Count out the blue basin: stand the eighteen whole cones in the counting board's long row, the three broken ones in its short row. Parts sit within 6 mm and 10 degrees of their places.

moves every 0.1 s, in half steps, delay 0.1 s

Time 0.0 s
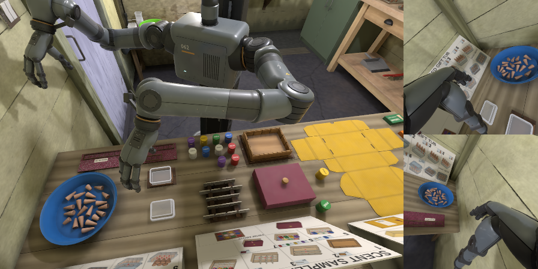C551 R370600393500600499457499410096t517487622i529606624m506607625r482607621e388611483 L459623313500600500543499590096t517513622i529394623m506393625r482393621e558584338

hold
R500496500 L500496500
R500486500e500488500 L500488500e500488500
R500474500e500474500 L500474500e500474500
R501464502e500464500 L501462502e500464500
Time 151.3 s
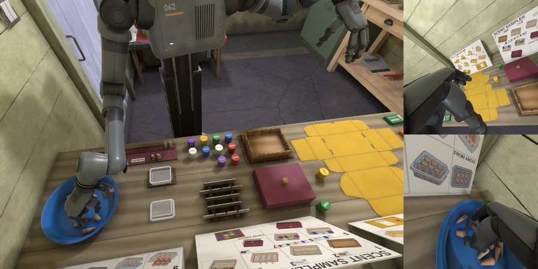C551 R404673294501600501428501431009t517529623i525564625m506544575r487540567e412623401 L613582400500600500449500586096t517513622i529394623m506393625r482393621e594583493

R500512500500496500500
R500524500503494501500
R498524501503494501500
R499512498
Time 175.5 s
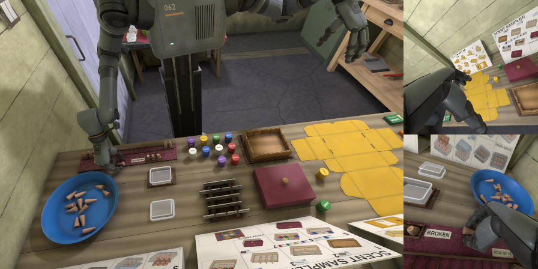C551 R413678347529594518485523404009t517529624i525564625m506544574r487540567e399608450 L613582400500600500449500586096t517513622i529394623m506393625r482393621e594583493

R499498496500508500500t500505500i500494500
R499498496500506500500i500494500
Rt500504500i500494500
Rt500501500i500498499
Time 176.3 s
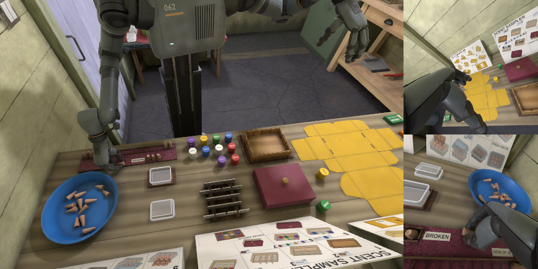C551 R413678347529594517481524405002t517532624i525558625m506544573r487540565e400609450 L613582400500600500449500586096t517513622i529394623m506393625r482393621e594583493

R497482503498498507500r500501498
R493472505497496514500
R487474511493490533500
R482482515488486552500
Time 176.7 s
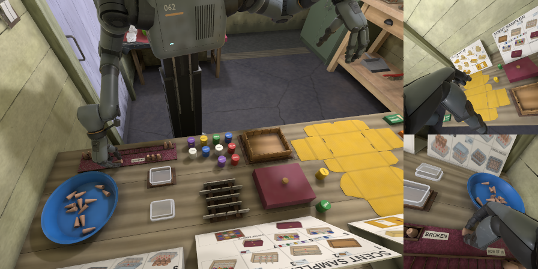C551 R411674348521596516481520404002t517532624i524558625m506544570r487541562e400608451 L613582400500600500449500586096t517513622i529394623m506393625r482393621e594583493

R477490519482482565500
R474494521479482570500
R474498521478482571500e535486540
R474504523476482571500e508478531
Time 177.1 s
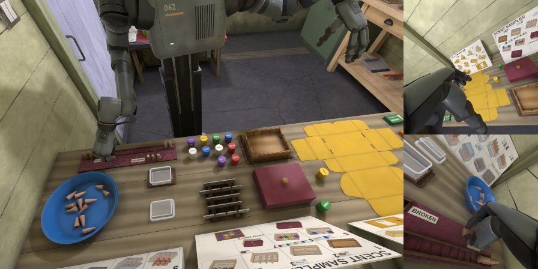C551 R405671351471596503490500401002t517532624i524558625m506544570r487541562e407606459 L613582400500600500449500586096t517513622i529394623m506393625r482393621e594583493

R472506523475482569500e500478523
R472508523474484568500e501486515
R473512525472484568500e489494500
R473516525470484567500e472502483
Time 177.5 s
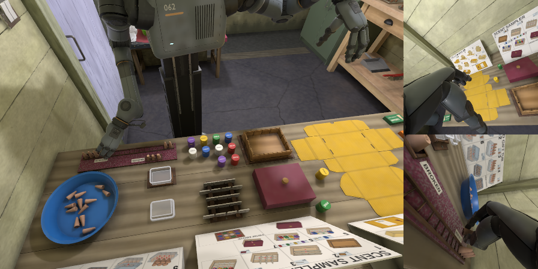C551 R398671356429567481508481402002t517532624i524558625m506544570r487541562e408602465 L613582400501600500449500586096t517513622i529394623m506393625r482393621e594583493

R474516523470486561500e471510468
R477516517471488554500
R481516512479492540500
R488514507488496524500
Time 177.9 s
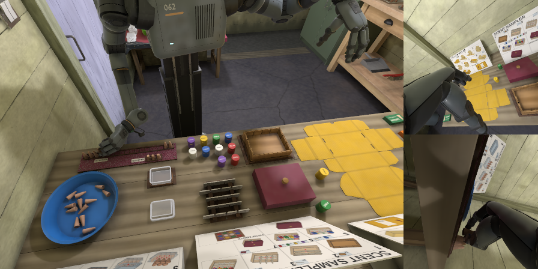C551 R392673360411525463529469410002t517532624i524558625m506544570r487541562e403604459 L613582400500600500449500586096t517513622i529394623m506393625r482393621e594583493

R495508504496498512500
hold
hold
R498502501
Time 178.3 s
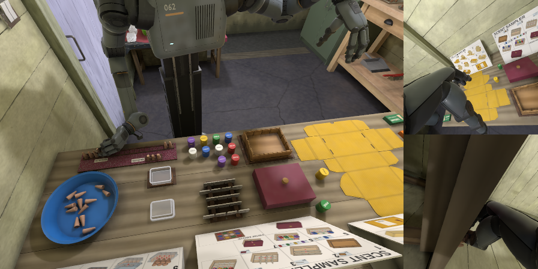C551 R391674360410517460533468411002t517532624i524558625m506544570r487541562e402607456 L613582400500600500449500586096t517513622i529394623m506393625r482393621e594583493

hold
R500500500
hold
R502506499
R504512499
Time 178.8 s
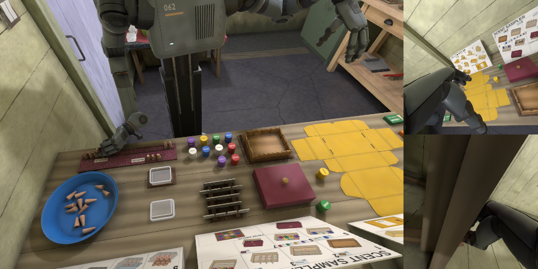C551 R391674361410517461533468411002t517532624i524558625m506544570r487541562e403607456 L613582400500600500449500586096t517513622i529394623m506393625r482393621e594583493

R502514499498500501500
R501514497
R500510500
R500504500
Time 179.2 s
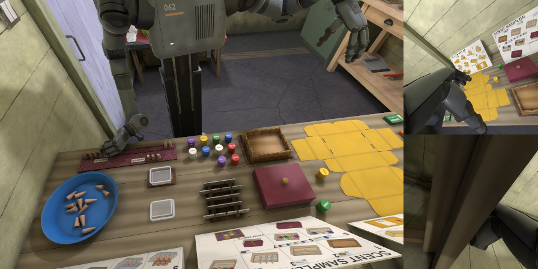C551 R391677360410516460533468411002t516532624i524558625m506544570r487541562e403608454 L613582400500600500449500586096t517513622i529394623m506393625r482393621e594583493

hold
hold
Rt502504499i500497499m500500499
Rt501501500i500499500
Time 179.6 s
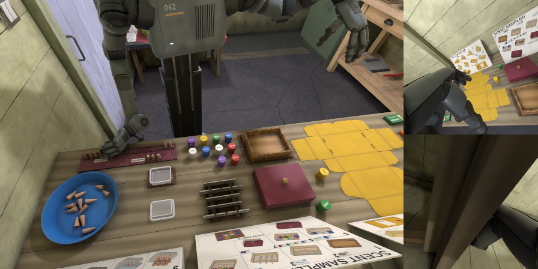C551 R391678360410516460533468411002t516533624i524558625m506544570r487541562e403609454 L613582400500600500449500586096t517513622i529394623m506393625r482393621e594583493

Rt500499500i500501500m500500501
Rt500498500i500501500m500500501
Rt500498500i500502500
Rt500497500i500502500
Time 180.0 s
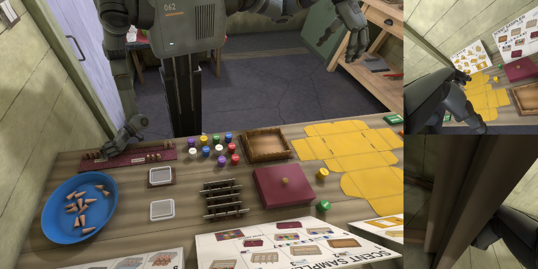C551 R391678360410516460533468411003t515532624i525560626m506544571r487541562e403609454 L613582400500600500449500586096t517513622i529394623m506393625r482393621e594583493

Rt501494500i501505500
Rt502494500m500500502r500499502
Rt502494500m500500503r500499503
Rt503497500i500501499m500500503r500499503
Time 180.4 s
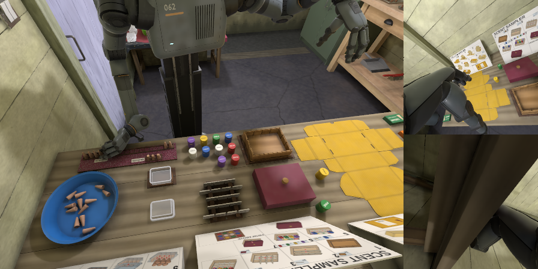C551 R391678360410516460533468411009t515528623i525564625m506544571r487541563e403609454 L613582400500600500449500586096t517513622i529394623m506393625r482393621e594583493

Rm500500502r500500502
Rt502500500r500500502
Rm500500501
Rt502501500
hold
R500500500t502502500
R500486500t502502501
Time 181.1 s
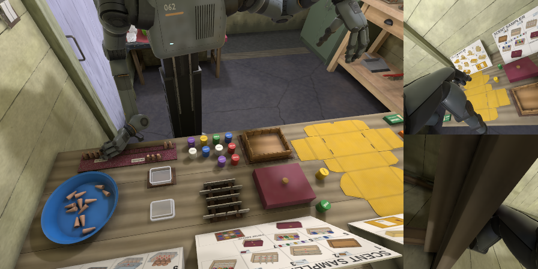C551 R391678360410516461533468411013t517525623i525565625m506544575r487540567e403609454 L613582400500600500449500586096t517513622i529394623m506393625r482393621e594583493

R500472500
R498462501t500502500
R499454498499500498500t499502500
R499438485505502490500
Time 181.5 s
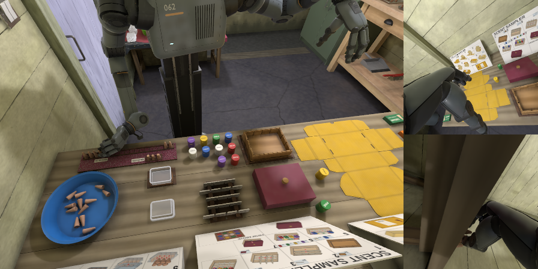C551 R391673360410517460533468411011t519527624i525565625m506544575r487540567e402606456 L613582400500600500449500586096t517513622i529394623m506393625r482393621e594583493

R499424468511504479500t499501500
R499436441519506459500
R499458417525506441500
R501472412523506438500e543538490
